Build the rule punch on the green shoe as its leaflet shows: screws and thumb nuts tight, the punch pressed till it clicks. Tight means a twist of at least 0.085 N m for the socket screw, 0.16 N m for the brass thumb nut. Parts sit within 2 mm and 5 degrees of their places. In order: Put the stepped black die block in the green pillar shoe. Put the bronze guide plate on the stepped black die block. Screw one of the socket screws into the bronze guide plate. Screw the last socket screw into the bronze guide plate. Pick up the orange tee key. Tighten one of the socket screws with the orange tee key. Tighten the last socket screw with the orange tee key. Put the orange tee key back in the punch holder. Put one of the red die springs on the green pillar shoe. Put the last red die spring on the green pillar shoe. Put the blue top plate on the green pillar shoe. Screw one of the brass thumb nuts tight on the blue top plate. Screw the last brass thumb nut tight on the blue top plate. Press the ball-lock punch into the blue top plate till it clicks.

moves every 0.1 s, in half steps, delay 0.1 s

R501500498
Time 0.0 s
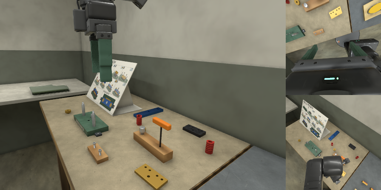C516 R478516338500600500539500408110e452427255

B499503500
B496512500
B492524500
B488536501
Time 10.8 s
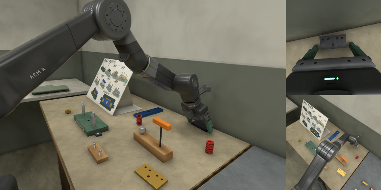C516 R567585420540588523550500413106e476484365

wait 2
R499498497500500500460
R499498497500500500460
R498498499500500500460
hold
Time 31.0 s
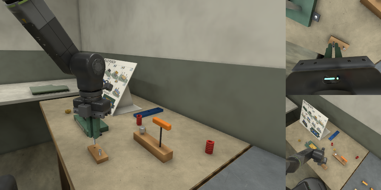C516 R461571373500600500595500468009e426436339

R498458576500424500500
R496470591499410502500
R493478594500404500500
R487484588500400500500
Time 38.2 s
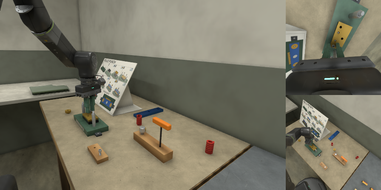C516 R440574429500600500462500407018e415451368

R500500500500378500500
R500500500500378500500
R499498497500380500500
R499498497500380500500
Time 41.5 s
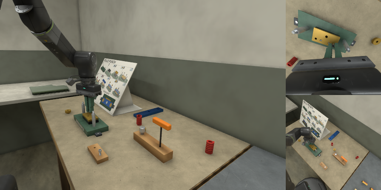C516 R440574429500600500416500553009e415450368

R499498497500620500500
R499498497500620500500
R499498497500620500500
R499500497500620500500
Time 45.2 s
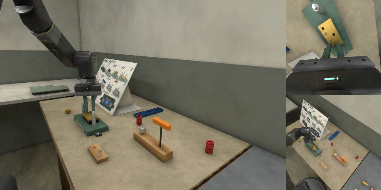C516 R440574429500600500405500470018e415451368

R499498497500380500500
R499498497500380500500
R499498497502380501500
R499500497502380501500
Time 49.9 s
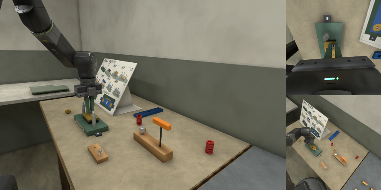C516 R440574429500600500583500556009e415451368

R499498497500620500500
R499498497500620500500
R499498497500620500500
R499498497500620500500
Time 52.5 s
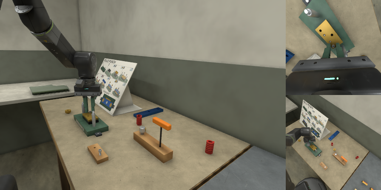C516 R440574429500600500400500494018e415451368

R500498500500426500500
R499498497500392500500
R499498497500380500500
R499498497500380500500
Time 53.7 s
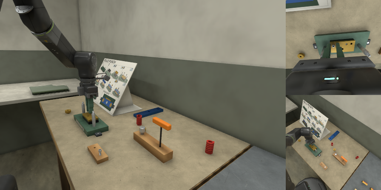C516 R440574429500600500568500427018e415451368

R501500498500380500500
R501500498500380500500
R499498497500380500500
R499498497500378500500
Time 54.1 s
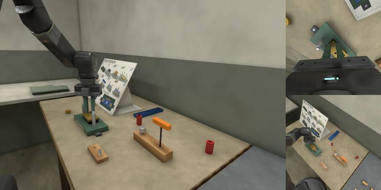C516 R440574429500600500600500507018e415451368

R499498497500378500500
R500498500500380500500
R500498500502380501500
R499500497500380500500
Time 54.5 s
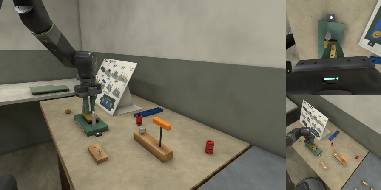C516 R440574430500600500547500588018e415451368

R500498496500380500500
R499498497500380500500
R501498498502380501500
R500500500500378500500
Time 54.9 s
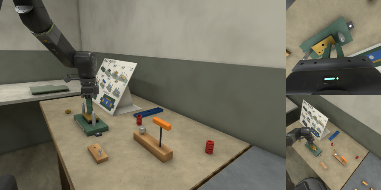C516 R440574429500600500471500596018e415451368

R501498498500378500500
R499498497500406500500
R499498497502454501500
hold
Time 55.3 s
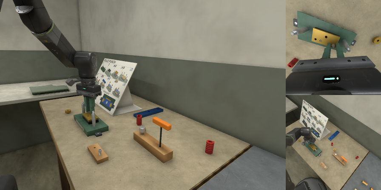C516 R440574429500600500408500540018e415451368

hold
hold
R499498497500500500482
hold
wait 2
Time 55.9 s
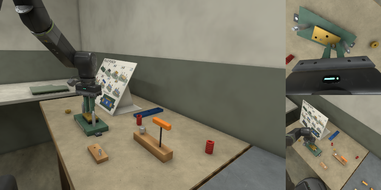C516 R440574429500600500408500538018e415451368

hold
hold
R501500498500528500500
R501500498500576500500
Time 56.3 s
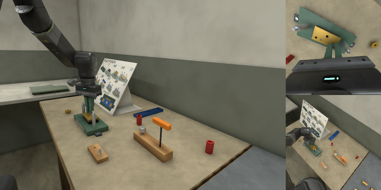C516 R440574429500600500408500538009e415451368

R501500498500608500500
R499500497500618500500
R499500497500620500500
R499500497500620500500
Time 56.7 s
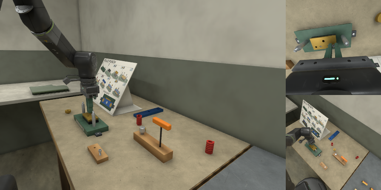C516 R440574429500600500454500589009e415451368

R499500497500620500500
R501500498500620500500
R499500497500622500500
R499500497500622500500
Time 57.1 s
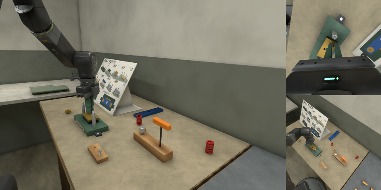C516 R440574429500600500540500592009e415451368

R499500497500620500500
R499500497499620502500
R499500497499620502500
R499500497500620500500
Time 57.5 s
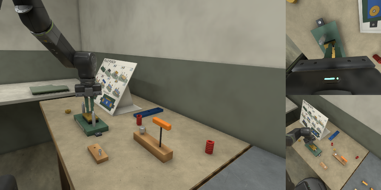C516 R440574429500600500599500515009e415451368

R499500497500620500500
R499500497500622500500
R499500497500622500500
R499500497500620500500
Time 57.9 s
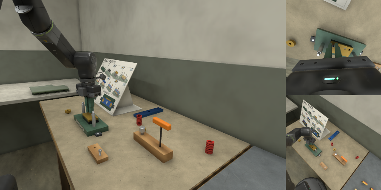C516 R440574429500600500573500432009e415451368

R499500497500620500500
R499500497500620500500
R499500497500620500500
R499500497500620500500
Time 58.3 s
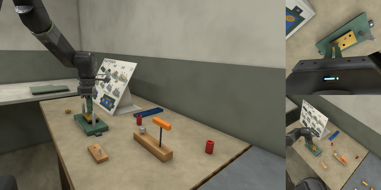C516 R440574429500600500504500400009e415451368

R499500497502620501500
R499500497502622501500
R499500497500622500500
R499500497500620500500
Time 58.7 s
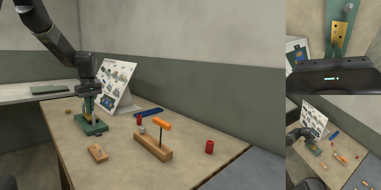C516 R440574429500600500417500444009e415451368

R499500497500592500500
R499498497500546500500
hold
hold
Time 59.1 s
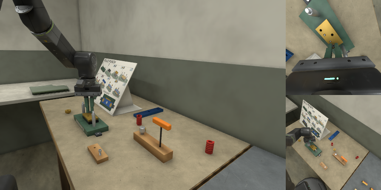C516 R440574429500600500400500493009e415451368

R499498497500500500515
R499498497500500500509
hold
hold
R500498500500492500500
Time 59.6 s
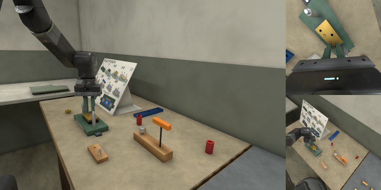C516 R440574429500600500400500494024e415451368

R500500500500450500500
R501500498500406500500
R499498497500384500500
R499498497500380500500
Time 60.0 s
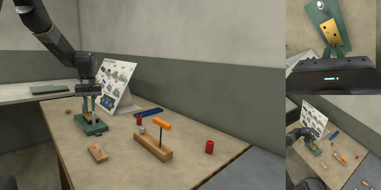C516 R440574429500600500413500450018e415451368

R499498497500380500500
R501498498500380500500
R501498498500378500500
R499500497500378500500
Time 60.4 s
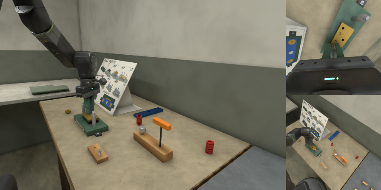C516 R440574429500600500474500403018e415451368

R499500497500380500500
R499498497500380500500
R501498498500380500500
R501498498500380500500
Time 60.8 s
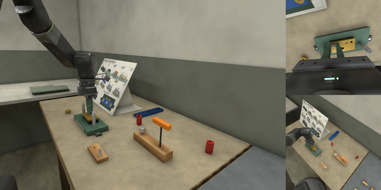C516 R440574429500600500560500420018e415451368

R498498499500380500500
R498498499500380500500
R499498497500378500500
R501500498500378500500
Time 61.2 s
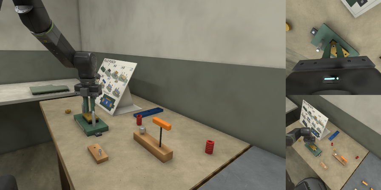C516 R440574430500600500600500496018e415451368

R501500498500380500500
R499498497500380500500
R499498497500380500500
R499498497500380500500
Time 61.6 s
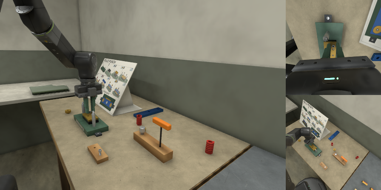C516 R440574429500600500565500576018e415451368

R501500498500380500500
R501498498500380500500
R499498497500380500500
R499498497502378501500
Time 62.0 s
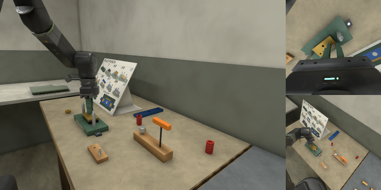C516 R440574429500600499482501598018e415451368

R499498497502378501500
R501498498500388500500
R499500497501430498500
R498500499500474500500
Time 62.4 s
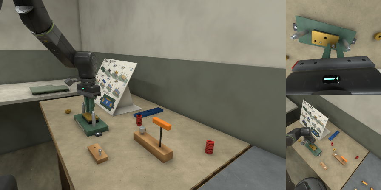C516 R440574429500600499413500549018e415451368

hold
R501498498
hold
hold
